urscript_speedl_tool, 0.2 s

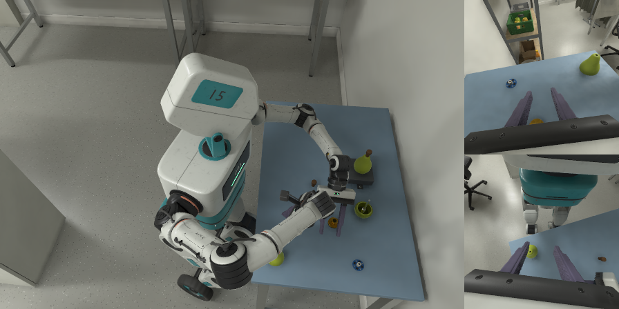R 131 1085 488, -32 92 21, 54 -1 84, 64. L 327 1233 520, -12 70 -70, -99 0 17, 50. Base. Camera 1294, -2 81 58, 100 3 0

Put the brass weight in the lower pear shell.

speedl(in_tool([0.000, 0.000, 0.000, 0.00, 0.00, 0.00]), a=5) # right
rq_move(127) # right
speedl(in_tool([-0.005, -0.001, -0.003, 0.00, 0.00, 0.00]), a=5) # left
rq_move(156) # left
set_base([0.000, 0.000, 0.00])
